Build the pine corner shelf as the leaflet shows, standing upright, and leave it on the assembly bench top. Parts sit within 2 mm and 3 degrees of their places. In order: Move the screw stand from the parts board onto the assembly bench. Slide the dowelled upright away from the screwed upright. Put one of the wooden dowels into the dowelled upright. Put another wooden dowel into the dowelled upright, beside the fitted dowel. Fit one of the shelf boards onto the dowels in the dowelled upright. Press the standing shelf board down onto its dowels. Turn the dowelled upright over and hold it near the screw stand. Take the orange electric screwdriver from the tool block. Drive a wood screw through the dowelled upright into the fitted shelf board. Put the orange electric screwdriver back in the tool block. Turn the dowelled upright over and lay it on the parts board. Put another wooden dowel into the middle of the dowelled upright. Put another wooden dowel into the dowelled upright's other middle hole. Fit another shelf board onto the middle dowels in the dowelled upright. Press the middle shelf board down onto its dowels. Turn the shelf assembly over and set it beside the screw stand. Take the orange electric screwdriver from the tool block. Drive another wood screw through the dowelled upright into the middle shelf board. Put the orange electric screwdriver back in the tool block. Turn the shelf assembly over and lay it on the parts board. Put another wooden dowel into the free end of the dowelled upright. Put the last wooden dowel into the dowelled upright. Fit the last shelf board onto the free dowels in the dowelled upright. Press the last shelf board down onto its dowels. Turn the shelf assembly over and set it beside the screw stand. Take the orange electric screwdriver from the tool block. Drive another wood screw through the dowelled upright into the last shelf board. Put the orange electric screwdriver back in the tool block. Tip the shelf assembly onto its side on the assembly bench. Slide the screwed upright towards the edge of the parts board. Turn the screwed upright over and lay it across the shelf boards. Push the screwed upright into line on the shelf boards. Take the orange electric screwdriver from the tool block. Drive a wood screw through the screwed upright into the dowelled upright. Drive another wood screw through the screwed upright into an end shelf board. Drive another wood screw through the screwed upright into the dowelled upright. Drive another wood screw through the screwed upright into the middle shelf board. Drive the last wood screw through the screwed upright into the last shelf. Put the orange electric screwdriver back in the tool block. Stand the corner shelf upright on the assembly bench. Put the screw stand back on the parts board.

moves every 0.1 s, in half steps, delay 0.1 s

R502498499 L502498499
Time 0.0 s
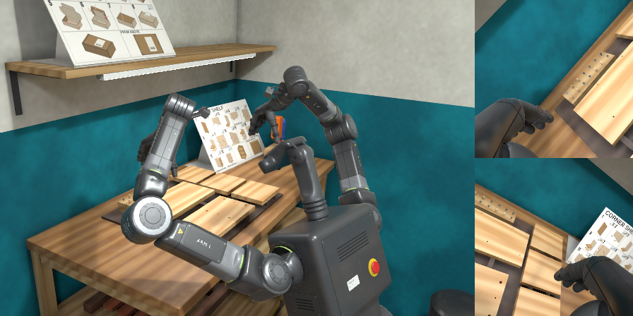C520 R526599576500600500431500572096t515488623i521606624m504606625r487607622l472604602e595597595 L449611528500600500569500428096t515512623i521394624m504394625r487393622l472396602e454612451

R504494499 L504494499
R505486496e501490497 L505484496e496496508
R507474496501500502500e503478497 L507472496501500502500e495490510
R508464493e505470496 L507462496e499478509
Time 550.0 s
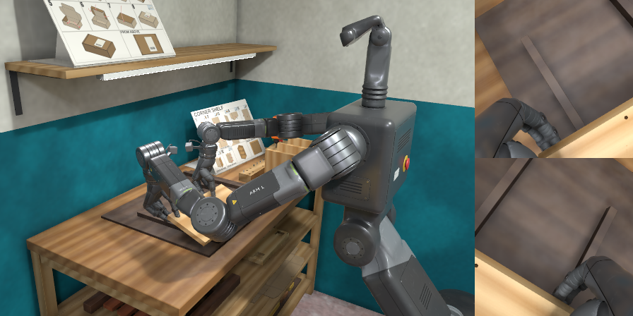C520 R482654577545581462432559543012t515535622i517563624m506562624r490543556l478542551e552598609 L455653537560579486567441455012t516466622i521438624m507440624r490457556l478458551e491624476

R507420502521500531500 L508420497519500531500t503458475i499522490m498522487
R509428501521500531500 L509430497519500531500
R511434502520502529500t506541474m499477486 L509436497519500531500
R514446504518502528500 L513446500520500529500
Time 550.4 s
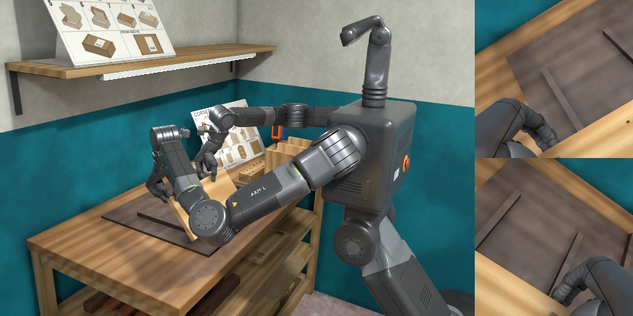C520 R482639577526593474421536550010t517535622i518560623m506560623r490543556l478542551e556591618 L456639537542591498577463449010t513465622i518440623m506440623r490457556l478458550e490622467

R517452507519502530500e520472529 L515450501520498529500
R518458509520502529500t505542474i502480491m499479488e520472527 L516456503519498530500
R518462511520502529500 L516462505519500530500
R521470512518502528500 L519468506519500530500
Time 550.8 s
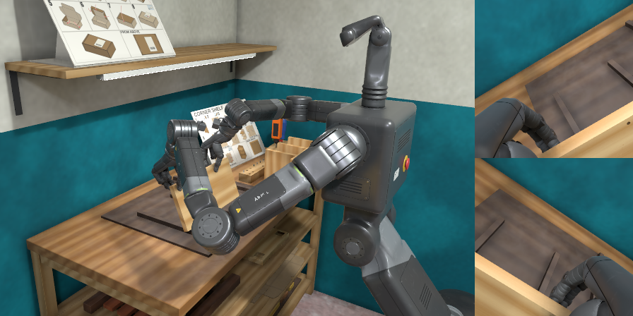C520 R484630579505599488416511553009t517535622i521560623m506560623r490543556l478542551e561585625 L458630538521597511583488445010t513465622i518440623m506441622r490457556l478458550e492623460

R521470512518500528500 L520470508519500530500
R521472512520500529500 L520472508519500531500
R522474514520500529500t503541474i497481491 L520472510521500531500
R521476512519500530500 L520474508519498530500
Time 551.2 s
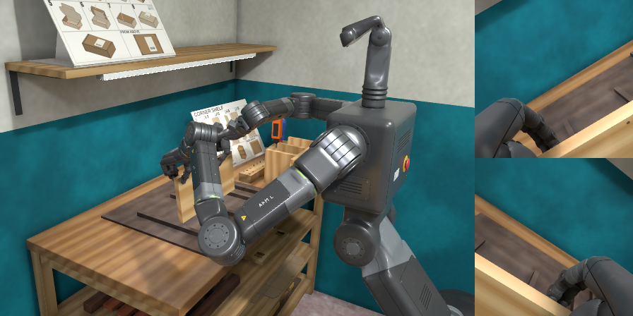C520 R487624581484599502417486553009t517535622i523560623m506560623r490543556l478542551e565583629 L461624541500597525582514445010t513465622i518440623m506441622r490457556l478458550e496626454

R521476512516502528500e515492514 L518476509518498528500t505459474i502521490m499520489
R518480511514502523500 L515480507514500523500
R513484508512500515500 L512484504512500517500
R508492506507500508500 L506490500
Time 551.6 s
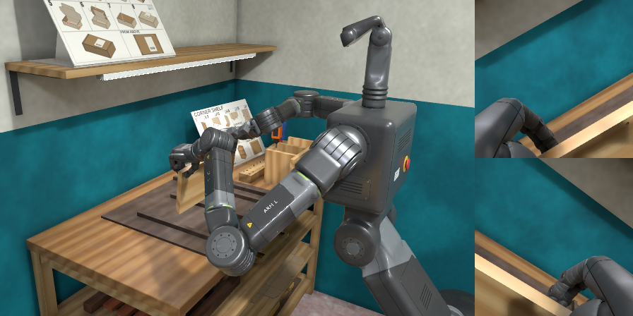C520 R490620584466593512421465551009t517535622i522560623m506560623r490543556l478542551e568582632 L464620543484592536578534448010t512465622i516440623m505441622r490457556l478458550e501630450

hold
hold
hold
B497498499
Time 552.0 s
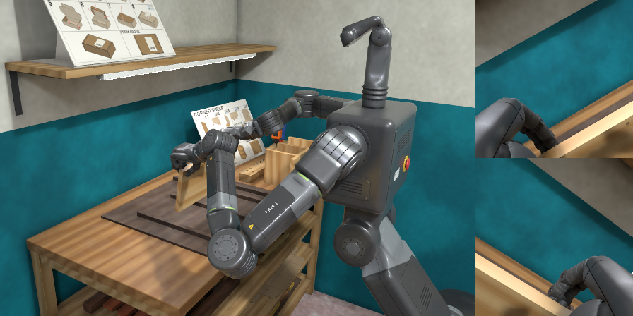C520 R490619584464592514422462550009t517535622i522560623m506560623r490543556l478542551e569582632 L464620544482591538578537449010t512465622i517440623m505441622r490457556l478458550e502631450

Rt502541474 B488493497
Lt505459475i503522490m500520490 B477487494
B467480490
Li502521490 B458475488
